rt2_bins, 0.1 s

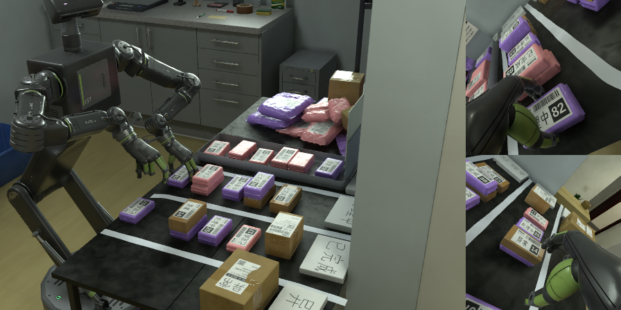R 432 -164 183, 7 1 -100, 100 1 7, 84, tips 15 -3 125, 23 97 126, 6 96 125, -10 40 66, -21 39 59. L 355 131 22, 1 4 -100, -100 -2 -1, 63, tips 15 -7 125, 24 -85 125, 6 -85 125, -10 -42 56, -22 -42 51. Base. Camera 1411 -1485 1073, -41 79 -45, 89 45 -2

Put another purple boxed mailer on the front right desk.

0 128 128 128 128 128 128 32 128 128 128 128 128 128 128 128 128 128 128 128 128 128 128 128 128 128 128 128 128 126 128 128 128 128 128 128 128 128 128 128 128 128 128 128 128 128 128 128
